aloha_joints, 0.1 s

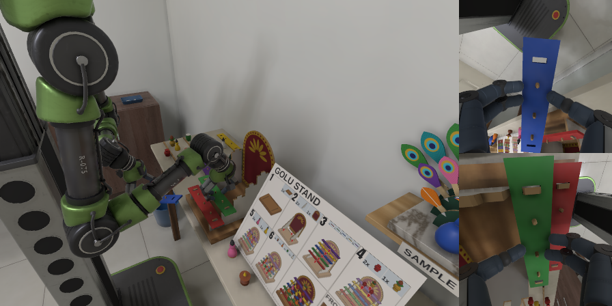R joints -11 -17 129 2 -76 -166, 383 -130 95, -10 17 -98, -99 -3 10, 28, tips 0 -22 127, 12 27 131, -12 19 128. L joints -93 -33 130 -39 -107 -51, 158 24 55, 13 -30 -94, 80 60 -8, 32, tips 0 24 129, 12 -25 131, -12 -24 131. Torso joints 637. Base. Camera 109 -738 666, 40 76 -51, 88 -47 -1
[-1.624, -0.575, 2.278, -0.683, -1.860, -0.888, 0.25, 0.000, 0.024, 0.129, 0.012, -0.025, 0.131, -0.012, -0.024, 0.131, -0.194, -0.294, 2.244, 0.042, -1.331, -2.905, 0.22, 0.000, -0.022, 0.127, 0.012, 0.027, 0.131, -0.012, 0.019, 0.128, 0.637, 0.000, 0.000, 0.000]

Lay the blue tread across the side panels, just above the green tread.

[-1.625, -0.575, 2.279, -0.683, -1.862, -0.888, 0.14, 0.000, 0.018, 0.125, 0.012, -0.020, 0.130, -0.012, -0.019, 0.130, -0.194, -0.294, 2.248, 0.044, -1.342, -2.907, 0.10, 0.000, -0.018, 0.126, 0.012, 0.017, 0.127, -0.012, 0.019, 0.128, 0.637, 0.000, 0.000, 0.000]
